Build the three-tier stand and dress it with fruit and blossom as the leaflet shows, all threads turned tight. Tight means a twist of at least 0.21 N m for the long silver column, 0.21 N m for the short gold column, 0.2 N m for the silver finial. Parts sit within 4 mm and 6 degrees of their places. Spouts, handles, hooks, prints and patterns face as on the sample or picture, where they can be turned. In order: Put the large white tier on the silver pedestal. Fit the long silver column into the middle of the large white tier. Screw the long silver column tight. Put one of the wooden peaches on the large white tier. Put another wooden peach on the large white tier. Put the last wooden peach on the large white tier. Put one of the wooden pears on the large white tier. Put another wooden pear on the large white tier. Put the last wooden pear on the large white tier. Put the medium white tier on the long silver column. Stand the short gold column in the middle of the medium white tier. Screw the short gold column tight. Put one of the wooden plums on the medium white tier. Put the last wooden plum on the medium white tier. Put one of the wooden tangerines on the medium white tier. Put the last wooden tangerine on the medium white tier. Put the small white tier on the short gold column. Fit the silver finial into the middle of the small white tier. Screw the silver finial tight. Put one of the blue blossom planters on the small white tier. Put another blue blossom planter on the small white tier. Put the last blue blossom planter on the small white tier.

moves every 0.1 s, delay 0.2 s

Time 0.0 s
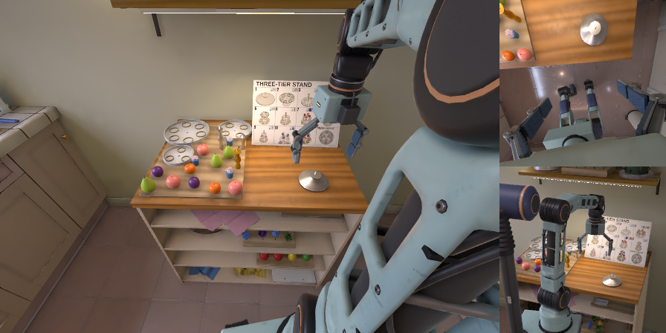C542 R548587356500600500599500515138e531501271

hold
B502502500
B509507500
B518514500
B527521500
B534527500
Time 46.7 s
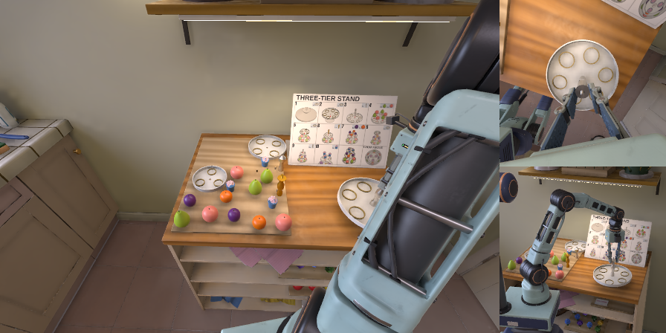C542 R607614362500600501588500547029e556512298

R501503502500562501500
R501503502500560501500
R501503502500560501500
R502503502500561501500
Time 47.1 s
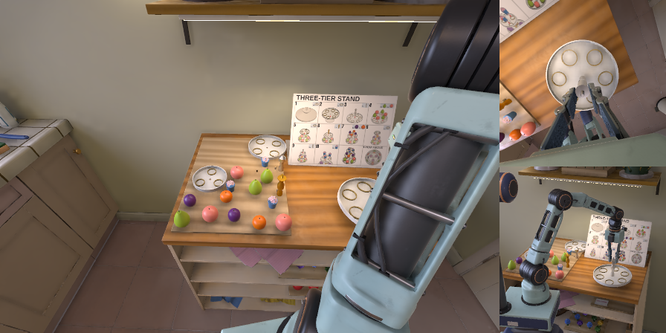C542 R606614362500600501596500471029e552512300

R502503501500561501500
R502503501500562500500
R502503501500561500500
R503503501500561500500
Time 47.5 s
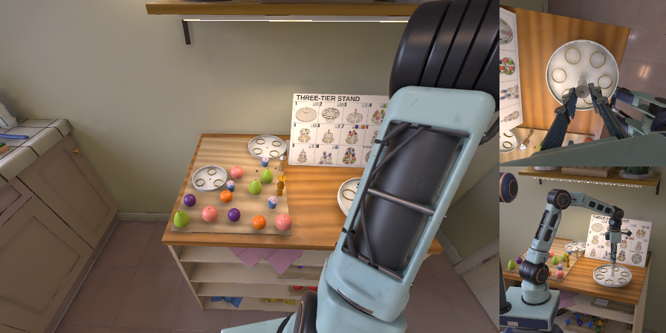C542 R606614362500600500527500404029e549513304

R503503500500560500500
R503503500500561500500
R502503499500562500500
R502503499499561500500
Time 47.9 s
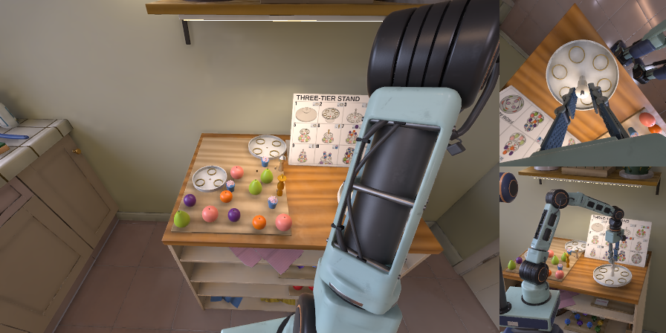C542 R606614362499600501441500419029e545514307

R502503499499560500500
R502503499499560500500
R501503499499558500500
R501502499499539500500
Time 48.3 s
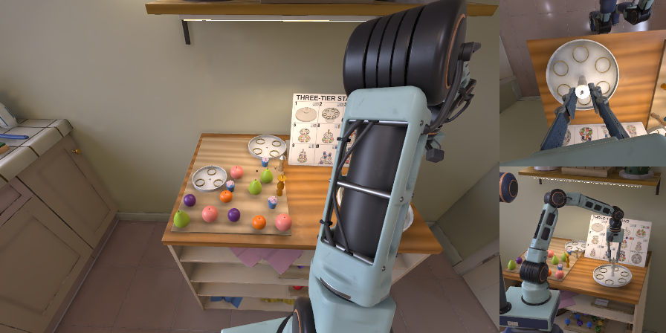C542 R606614362499600502400500495029e541516311

R501502499499517500513
hold
R500501499
hold
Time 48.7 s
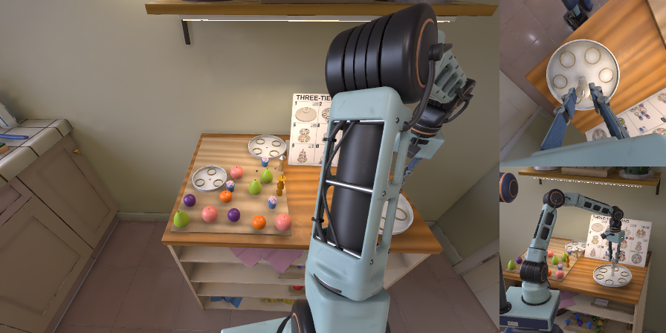C542 R607615362500600501409500542036e537518314

R500499500500496500500
R500499500500476500500
R500499500500454500500
R500499500500444500500
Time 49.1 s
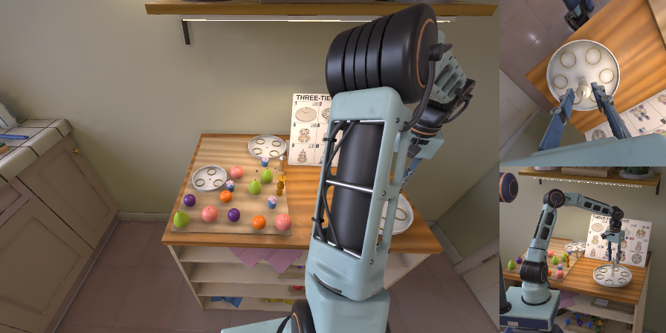C542 R607615362500600501408500540042e538518314

R500499500500441500500
R500500500500441500500
R500500500500441500500
R500500500500442500500
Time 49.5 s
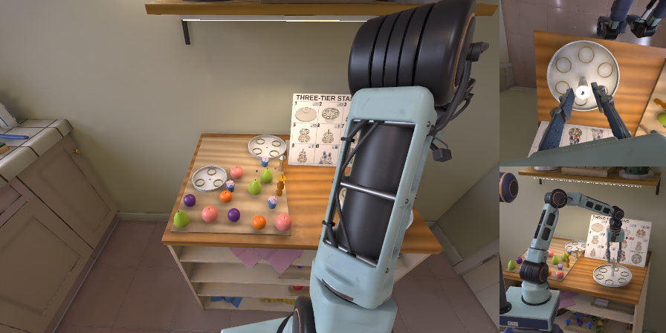C542 R607614362500600501411500454042e542516310

R500500500500441500500
R500500500500441500500
R500500500500441500500
R500500500500442500500
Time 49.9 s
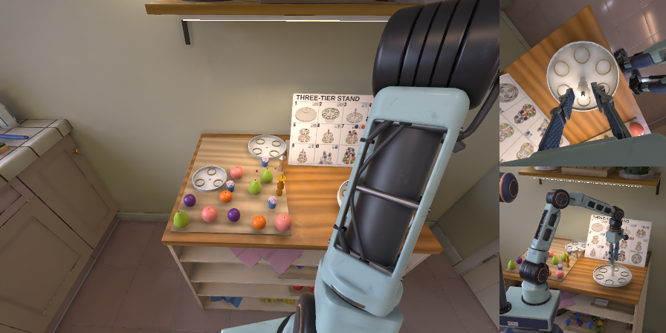C542 R607614362500600500478500402042e546514306

R500500500500441500500
R500500500500441501500
R500500500500441501500
R500500500501441500500
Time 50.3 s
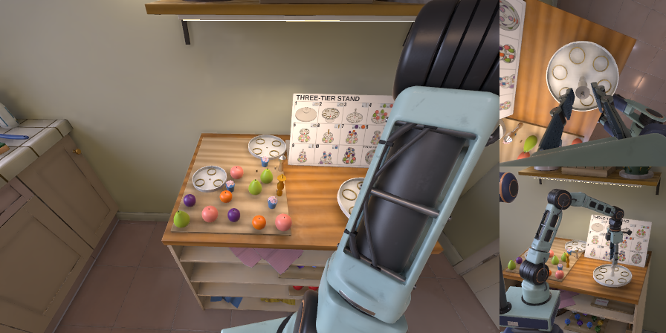C542 R607614362500600500561500421042e549513303

R500500500501441500500
R500500500500441500500
R500501500500441500500
R500500500500441500500
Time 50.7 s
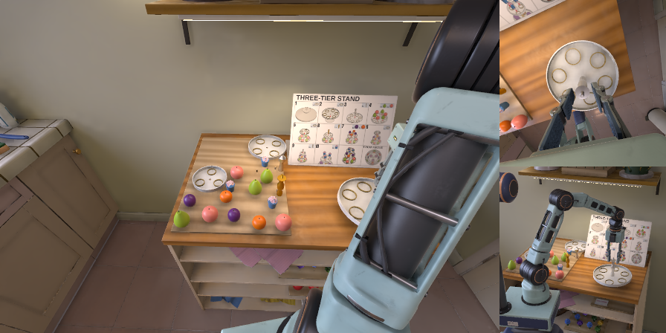C542 R607614362499600501600501496042e553512300

R500500500500441500500
R500500500501441500500
R500500500501441500500
R500500500500441500500
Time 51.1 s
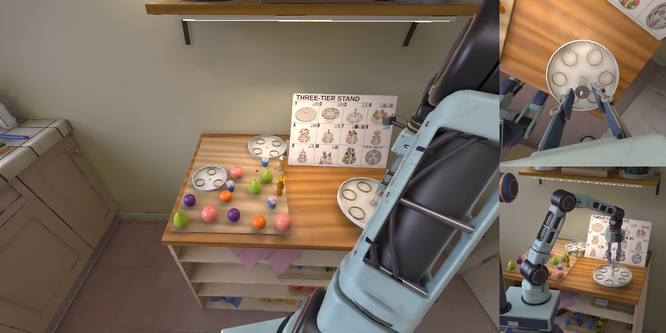C542 R606614362499600500574500567042e556513298

R500500500500440499500
R500500500501441500500
R500500500501444500500
R500500500500456500500
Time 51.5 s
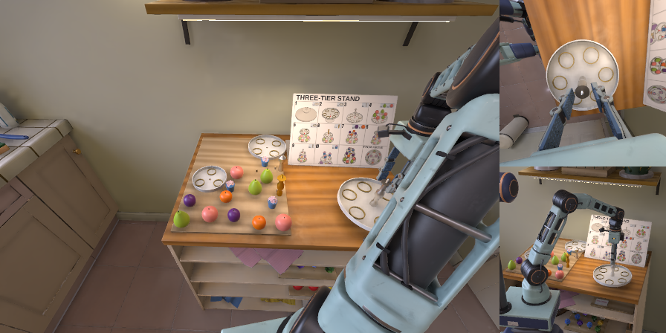C542 R607614362500600501484499599042e559513295

R500500500500472500460
R500500500500487500460
R500501500500496500460
hold
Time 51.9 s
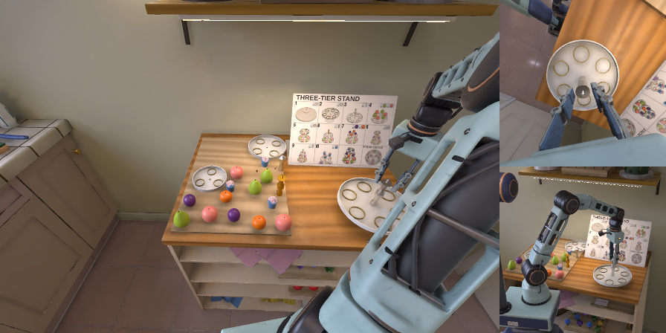C542 R607614362500600501435499576040e562513293

hold
hold
hold
hold
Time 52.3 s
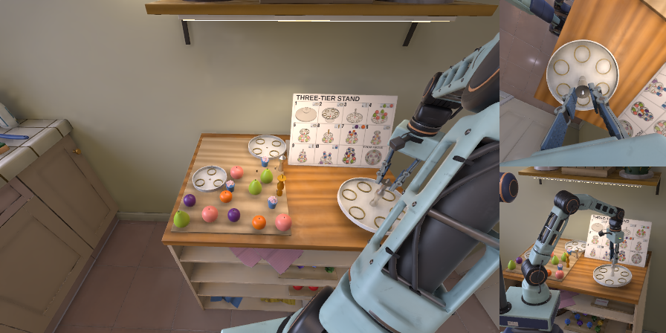C542 R607614362500600501433499574029e562513293

R500502500500511500500
R500504500500530500500
R500506500500543500500
R500507500500547500500
R500508500500548500500
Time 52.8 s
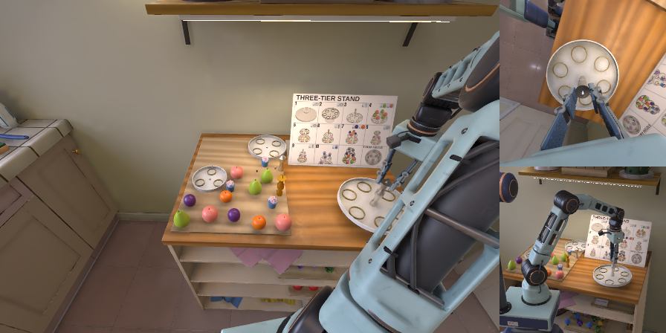C542 R607614362500600501449499586029e561513294

R500508500499548501500
R500508500500548501500
R500508501500549501500
R500508501499548500500
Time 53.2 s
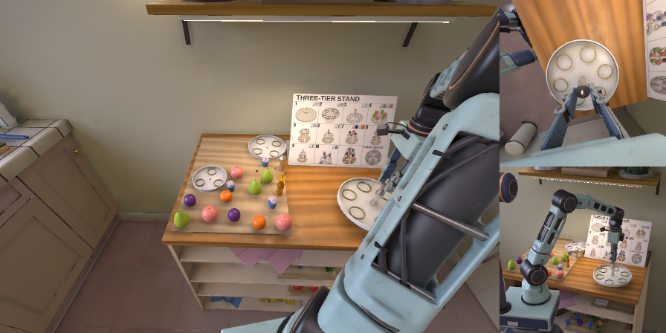C542 R607614362500600501516499599029e559512296

R501501501500489500500
hold
hold
hold
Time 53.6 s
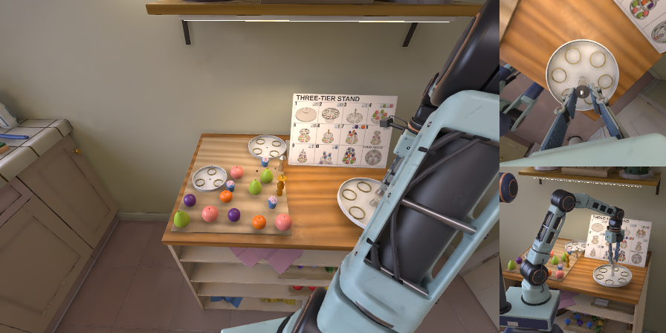C542 R607614362500600501552499586029e557512297

hold
R500501501500503500500
R500504501500514500500
R500506501500523500500
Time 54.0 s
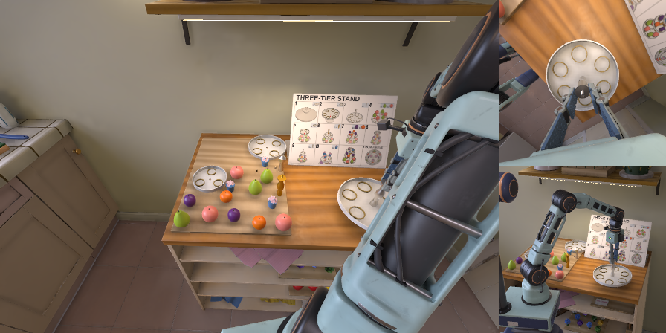C542 R607614362500600501540499592029e558512296

R500507501500519500500
R501507501500512500500
hold
hold
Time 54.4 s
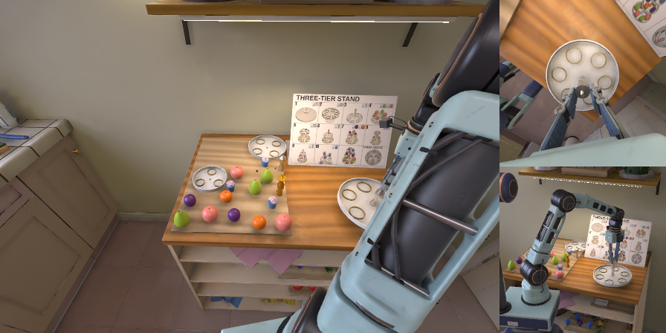C542 R607615362500600501560499580029e557512297

R501500501500501500516
R500500501500502500500
R500500501
hold
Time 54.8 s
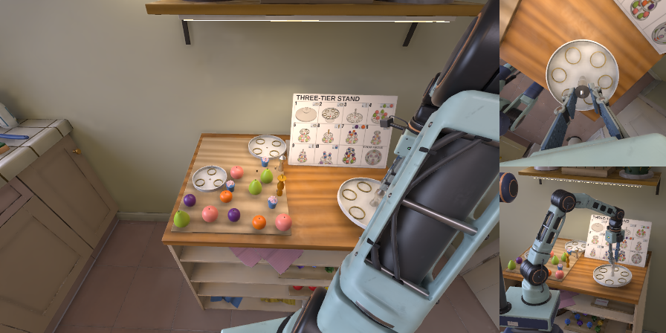C542 R607614362500600501561499579030e557512297

R500499500500501500500
hold
R500500500
hold
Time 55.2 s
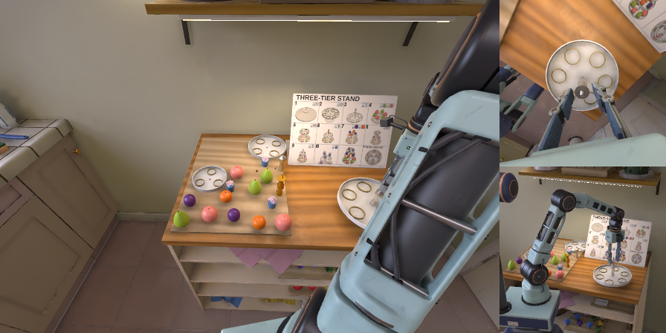C542 R607614362500600501563499578045e556512297

hold
R500496500
R500491500
R501485500
R500481501
R494482503
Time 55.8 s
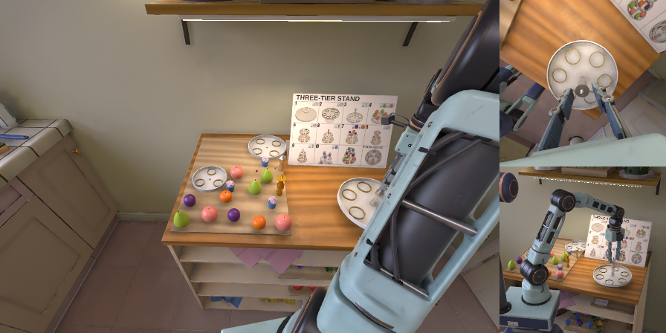C542 R607612362500600501563499577045e556512297

R486486506
R473491512500499500500
R462495516500497500500
R454501518500495500500
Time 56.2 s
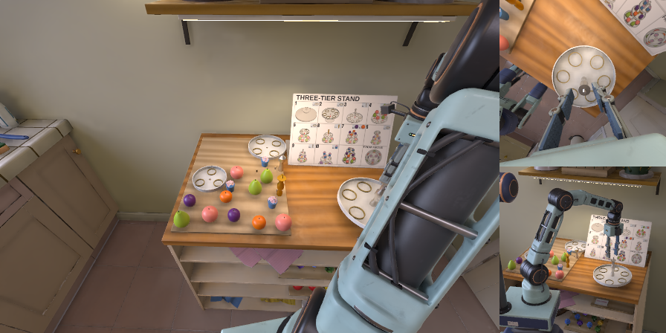C542 R603605364500600501563499577045e554511295

R451504519500492500500
R450505519500488500500
R449507518500486500500
R449508518500485501500
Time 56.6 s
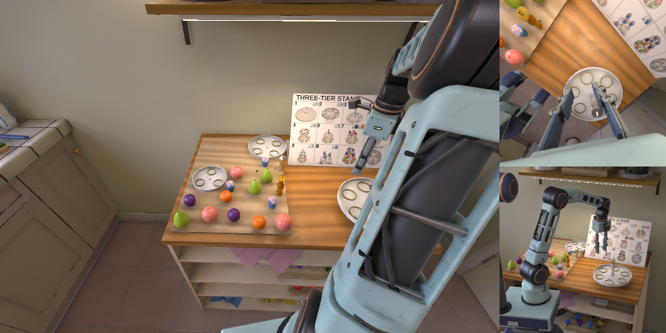C542 R583605372500600501555499583045e548509295

R450508518500485501521
R449508518500484500500
R449508517500484500500
R449508517500484501500
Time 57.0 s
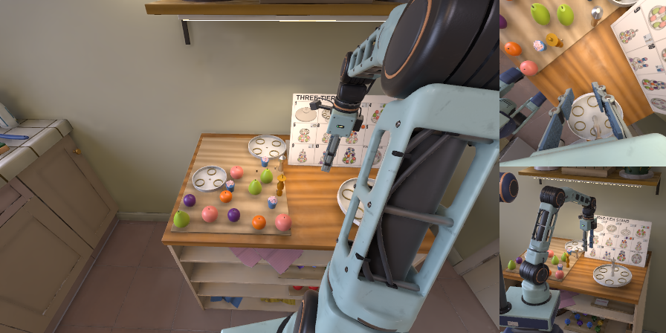C542 R561608380500600501535499594048e543509298

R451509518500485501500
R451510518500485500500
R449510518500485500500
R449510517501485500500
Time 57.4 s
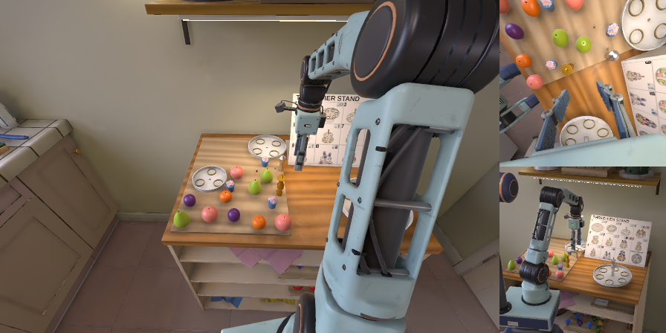C542 R539612387500600500513500599066e539512304

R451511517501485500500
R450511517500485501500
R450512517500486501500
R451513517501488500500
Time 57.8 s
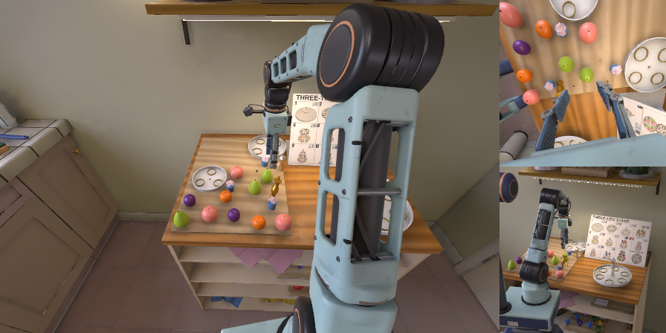C542 R517617395500600500489500599066e534516312

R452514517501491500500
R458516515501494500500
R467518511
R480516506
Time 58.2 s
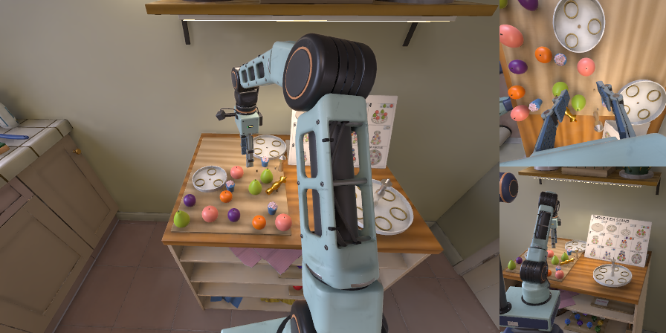C542 R498622401500600500475500597066e526524323

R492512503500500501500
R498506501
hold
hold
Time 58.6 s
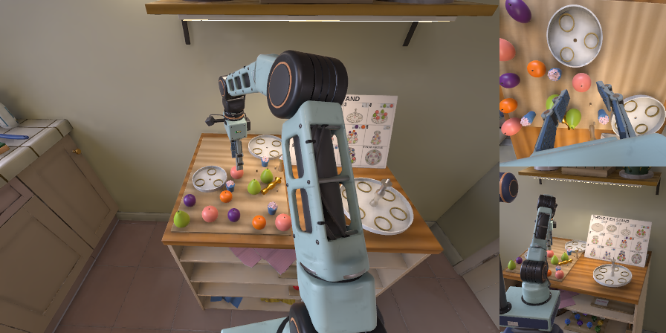C542 R488629405500600500472500596066e521530328

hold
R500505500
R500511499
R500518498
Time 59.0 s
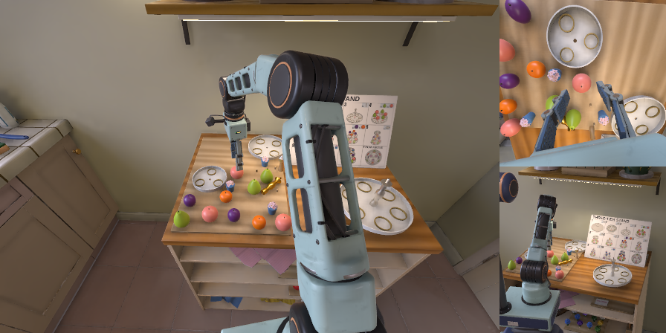C542 R488629405500600500472500596066e521530328

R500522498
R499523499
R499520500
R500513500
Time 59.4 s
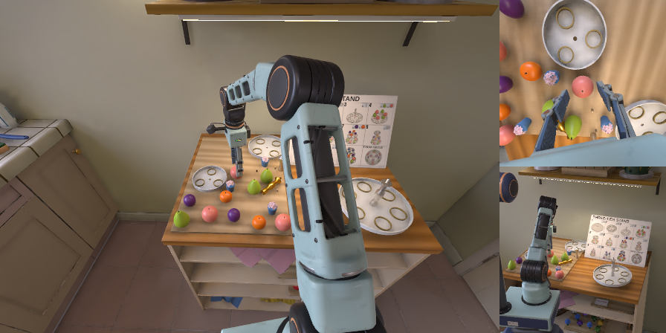C542 R488636404500600500472500596066e521532330

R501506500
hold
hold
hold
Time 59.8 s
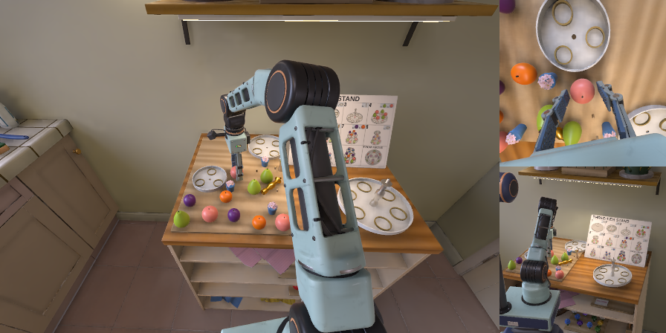C542 R488642404500600500472500596066e521534332

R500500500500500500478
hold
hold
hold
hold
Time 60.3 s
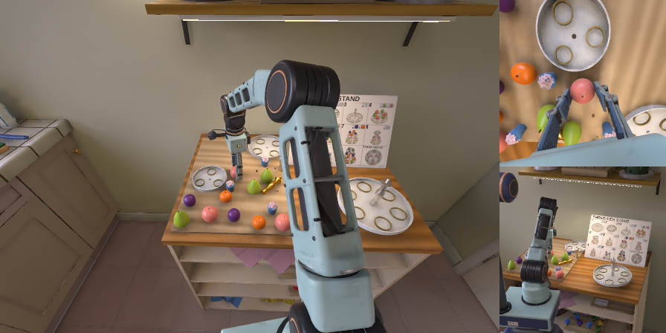C542 R488642404500600500472500596052e521534332

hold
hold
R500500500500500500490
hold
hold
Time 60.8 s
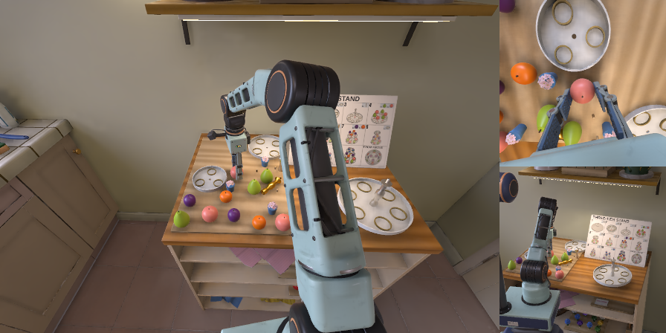C542 R488642404500600500472500596051e521534332

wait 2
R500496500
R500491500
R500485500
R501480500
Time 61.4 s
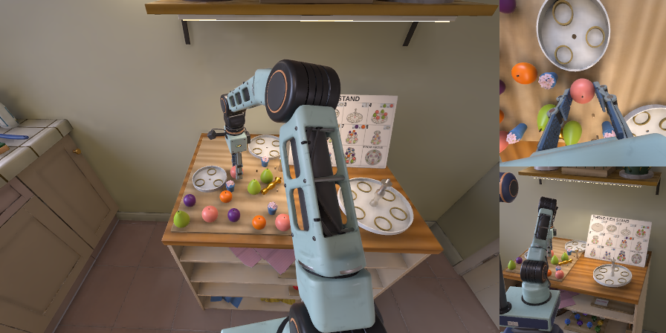C542 R488641404500600500472500596051e521534331

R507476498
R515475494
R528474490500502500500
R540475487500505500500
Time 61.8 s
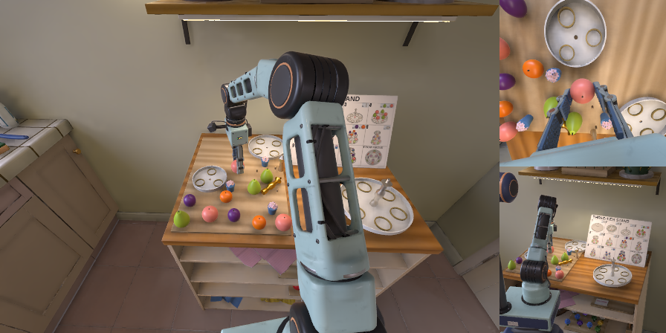C542 R490632403500600500472500596051e522531329

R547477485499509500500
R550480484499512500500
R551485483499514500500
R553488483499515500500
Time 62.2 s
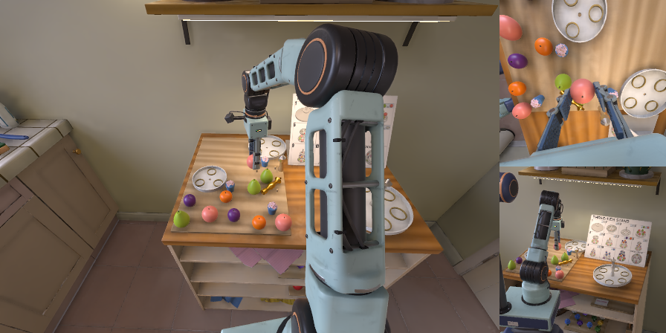C542 R507622398499600501482499598051e529521320

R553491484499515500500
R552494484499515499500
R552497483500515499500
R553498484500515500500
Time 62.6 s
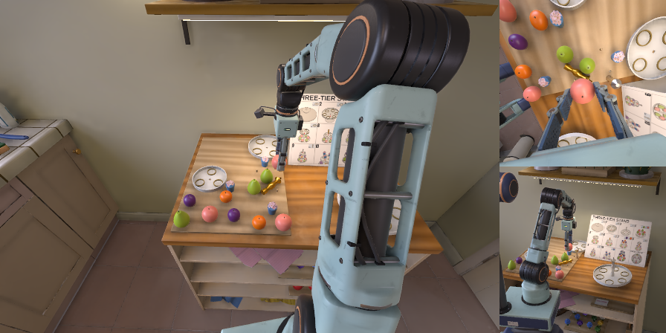C542 R527617391499600500501500600051e536515310

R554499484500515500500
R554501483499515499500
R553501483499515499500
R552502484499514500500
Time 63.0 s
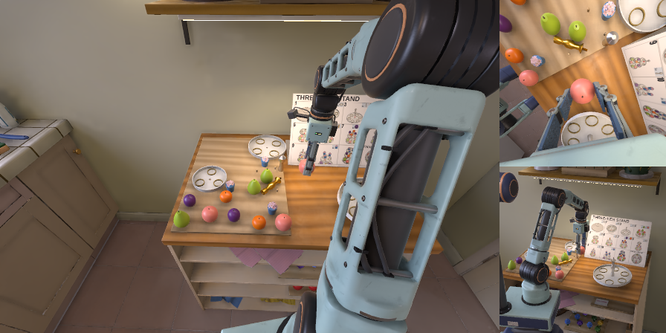C542 R553617383499600501526500597051e542512303

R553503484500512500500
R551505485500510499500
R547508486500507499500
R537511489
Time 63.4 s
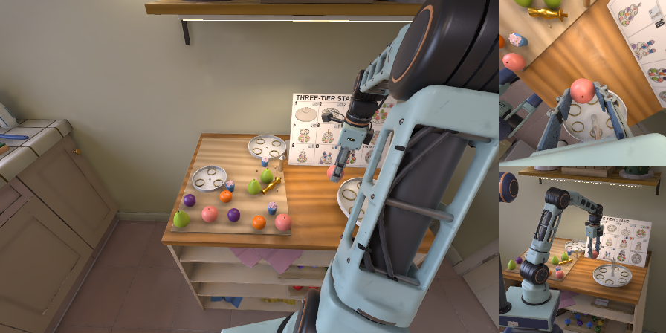C542 R576618376499600500545500589051e548512301

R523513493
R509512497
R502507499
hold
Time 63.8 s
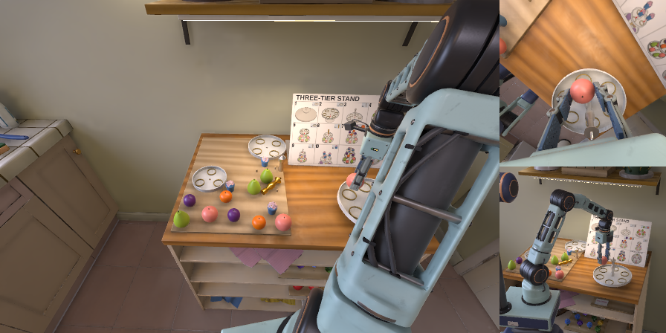C542 R589623372499600500548500588051e553514302

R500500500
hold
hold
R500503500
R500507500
